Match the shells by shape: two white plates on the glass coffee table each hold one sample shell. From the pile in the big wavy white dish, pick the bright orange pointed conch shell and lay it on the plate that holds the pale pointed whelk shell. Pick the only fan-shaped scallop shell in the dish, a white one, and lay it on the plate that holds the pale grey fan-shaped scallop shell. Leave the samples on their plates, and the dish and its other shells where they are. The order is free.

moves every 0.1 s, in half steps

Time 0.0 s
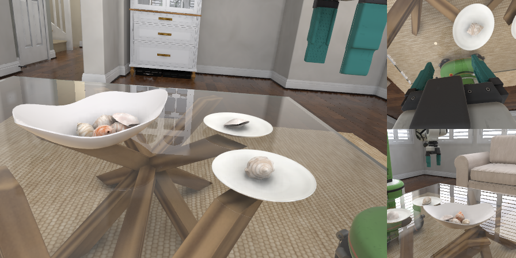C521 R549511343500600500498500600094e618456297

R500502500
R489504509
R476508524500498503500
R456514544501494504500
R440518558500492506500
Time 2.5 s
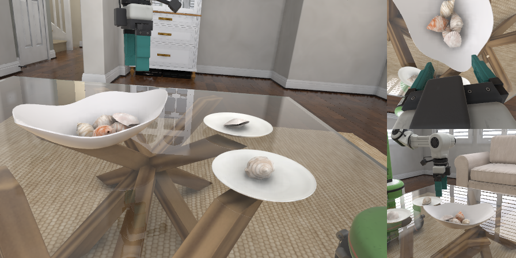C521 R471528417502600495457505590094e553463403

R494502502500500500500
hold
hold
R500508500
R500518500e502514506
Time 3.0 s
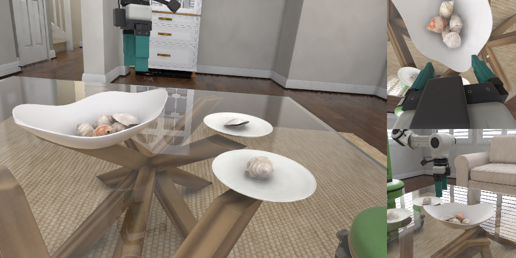C521 R471529417502600495457505590094e552463403

R500534500e502532506
R500550500e501544504
R498558501e501544502
R498554501e501542502
R500546500e501542502
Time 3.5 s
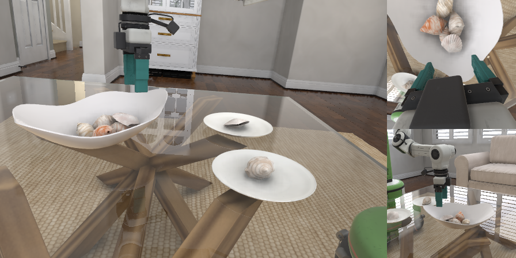C521 R471541417502600495457505590094e552473403

R500542500e503540503
R500542500e501540504
R498536501e502540506
R498524501e502532506
R498510501
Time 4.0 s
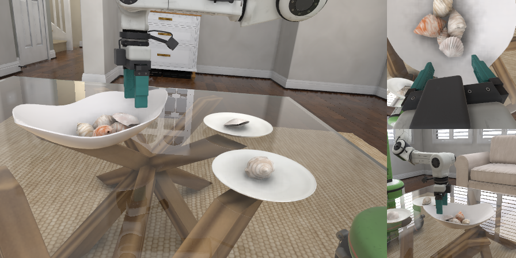C521 R471549417502600495457505590094e553483403

hold
hold
hold
hold
R492510494503500503491
R484516488507500508500
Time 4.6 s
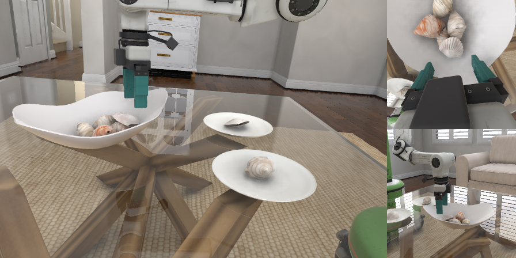C521 R470550416501600496457504590094e553484403

R478520484511502509500
R478522487513502512500
R481530490513502512500
R485536495509502511500
R489536499505502506500
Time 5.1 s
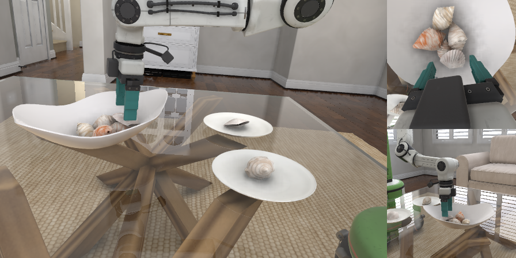C521 R465556413492599506459491591085e553487398

R493536501
R497530503501500502500
R498522504
hold
R497506500
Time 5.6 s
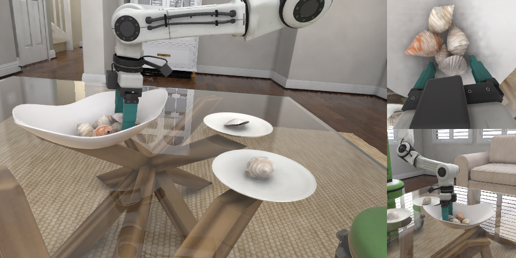C521 R464562414491599507459489591085e552487397

hold
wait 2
R500504500
R500506500
hold
R498506501
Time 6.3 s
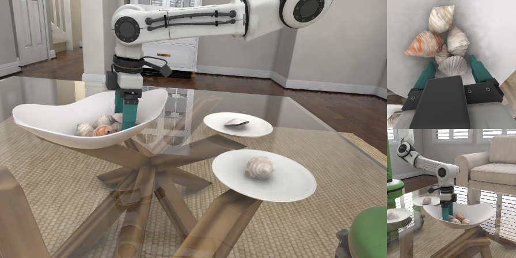C521 R464562414491599507459489591085e552487397

hold
hold
hold
R500504500500500500494
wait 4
R497502500500500500494
